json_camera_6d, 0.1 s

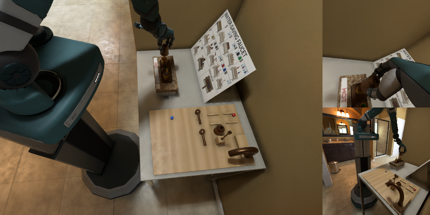R 19 -300 807, -3 47 88, 65 -66 37, 33, tips 15 22 124, 24 71 125, 7 70 125. Base. Camera 772, 2 -47 -88
{"arm": {"position": [0.019, -0.300, 0.807], "rotation": [-0.760, -0.584, 0.284, 0.649, -0.665, 0.370], "gripper": 0.033, "thumb": [0.015, 0.022, 0.124], "index": [0.024, 0.071, 0.125], "middle": [0.007, 0.070, 0.125]}, "base": [0.000, 0.000, 0.000]}

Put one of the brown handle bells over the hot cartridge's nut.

{"arm": {"position": [0.019, -0.293, 0.817], "rotation": [-0.760, -0.584, 0.284, 0.649, -0.665, 0.370], "gripper": 0.019, "thumb": [0.017, 0.037, 0.121], "index": [0.023, 0.063, 0.123], "middle": [0.007, 0.063, 0.123]}, "base": [0.000, 0.000, 0.000]}
